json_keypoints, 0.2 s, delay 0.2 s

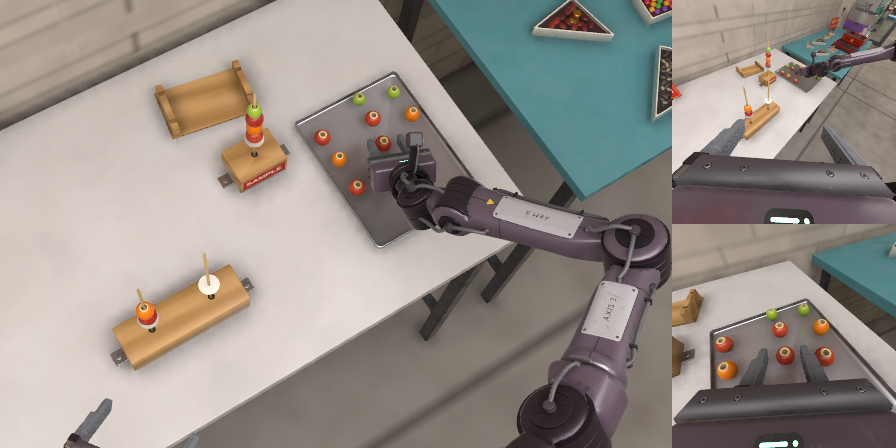R 564 -569 862, 65 -51 -56, -63 -78 -1, 45. L 488 101 1174, 21 -81 -55, -95 -29 8, 110. Base. Camera 253 191 2405, 17 -35 -92, -78 -62 9
{"right": {"points": [486.8, -507.1, 930.1, 584.8, -543.2, 862.6, 543.9, -594.2, 862.1]}, "left": {"points": [463.3, 198.3, 1239.5, 426.1, 81.7, 1179.2, 549.9, 119.9, 1168.9]}, "base": [0.0, 0.0, 0.000]}

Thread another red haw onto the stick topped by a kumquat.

{"right": {"points": [496.6, -514.4, 911.0, 593.4, -552.4, 843.5, 554.4, -601.1, 843.8]}, "left": {"points": [463.1, 198.4, 1239.5, 425.9, 81.8, 1179.2, 549.7, 120.0, 1169.0]}, "base": [0.2, 0.0, 0.000]}
